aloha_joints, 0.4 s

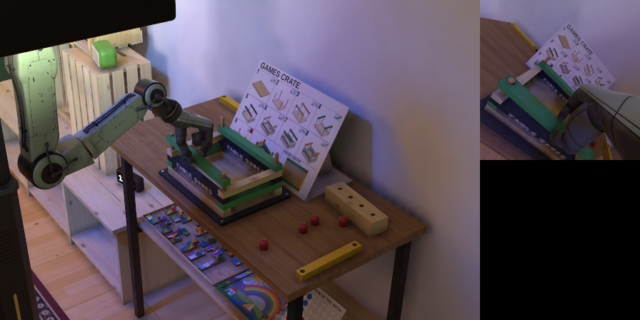R joints -2 -10 123 -11 -75 1, 501 -14 138, 1 -17 -99, 100 -4 2, 9, tips 20 36 148, 21 74 150, 8 54 76, -13 52 67. Torso joints 773. Base. Camera -553 -1614 1289, 51 68 -52, 80 -60 0
[-0.039, -0.176, 2.150, -0.192, -1.317, 0.010, 0.08, 0.020, 0.036, 0.148, 0.021, 0.074, 0.150, 0.008, 0.054, 0.076, -0.013, 0.052, 0.067, 0.773, 0.000, 0.000, 0.000]

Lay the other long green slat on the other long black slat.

[-0.040, -0.184, 2.125, -0.196, -1.284, 0.019, 0.00, 0.024, 0.059, 0.141, 0.024, 0.052, 0.142, 0.008, 0.054, 0.076, -0.013, 0.052, 0.067, 0.773, 0.000, 0.000, 0.000]
